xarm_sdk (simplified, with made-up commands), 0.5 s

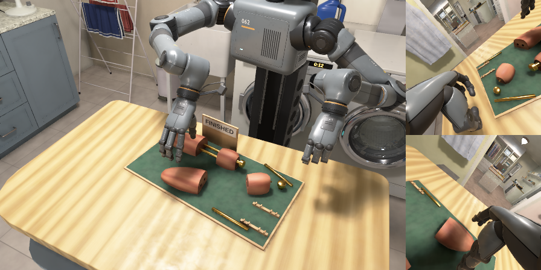R 651 77 122, 0 0 -100, 97 22 0, 95, tips 17 -9 123, 29 102 125, 6 103 125, -18 103 121. L 464 387 117, 0 0 -100, -98 -20 0, 13, tips 17 -24 108, 25 -64 109, 6 -44 74, -13 -40 66. Camera 1146 548 698, -61 -49 -62, -63 78 0
right.set_servo_cartesian([651.4, 77.0, 121.5, -179.9, 0.2, 103.0])
right.set_gripper_position(841)
right.move_thumb(16.9, -8.8, 123.2)
right.move_index(28.7, 102.2, 124.8)
right.move_middle(5.6, 103.2, 124.6)
right.move_ring(-17.6, 102.7, 121.1)
left.set_servo_cartesian([464.1, 387.1, 116.7, -180.0, -0.1, -78.7])
left.set_gripper_position(116)
left.move_thumb(17.3, -24.2, 107.7)
left.move_index(25.5, -63.7, 108.6)
left.move_middle(5.6, -43.8, 74.2)
left.move_ring(-13.1, -40.2, 65.9)

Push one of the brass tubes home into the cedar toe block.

right.set_servo_cartesian([677.8, 101.0, 83.7, -180.5, 0.0, 104.9])
right.set_gripper_position(840)
right.move_thumb(16.9, -8.9, 123.4)
right.move_index(28.9, 102.2, 124.9)
right.move_middle(5.6, 102.7, 124.6)
right.move_ring(-17.7, 102.6, 121.2)
left.set_servo_cartesian([472.9, 351.6, 51.8, -180.2, -0.5, -73.4])
left.set_gripper_position(46)
left.move_thumb(18.5, -32.5, 105.9)
left.move_index(25.3, -58.6, 106.7)
left.move_middle(5.6, -43.9, 72.5)
left.move_ring(-13.1, -40.4, 65.3)
